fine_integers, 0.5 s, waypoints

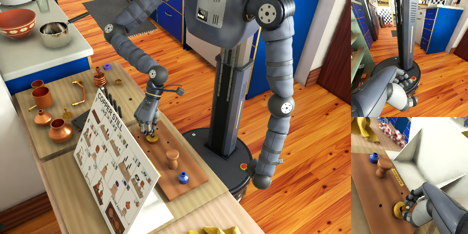R 470 12 881, -1 1 -100, 97 24 -1, 14, tips 15 27 124, 24 56 126, 6 55 125, -11 43 56, -22 42 51. L 113 367 584, -58 21 -79, 33 94 1, 37, tips 15 -21 124, 21 -72 126, 4 -73 125, -13 -73 121, -28 -75 109. Base. Camera 1017 637 1758, -53 -48 -70, -67 74 0
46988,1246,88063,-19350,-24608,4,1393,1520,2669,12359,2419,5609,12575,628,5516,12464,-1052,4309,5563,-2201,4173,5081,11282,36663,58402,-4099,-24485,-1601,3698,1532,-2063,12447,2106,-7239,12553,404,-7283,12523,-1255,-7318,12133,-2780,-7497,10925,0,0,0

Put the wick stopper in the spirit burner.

47137,1380,86863,-19319,-24595,24,30,1615,3609,12134,2276,4909,12269,599,5051,12245,-1075,4344,5535,-2159,4168,5082,11245,36680,58491,-4048,-24525,-1509,3737,1543,-2048,12435,2102,-7283,12525,407,-7301,12528,-1252,-7323,12130,-2775,-7515,10925,0,-2,-2
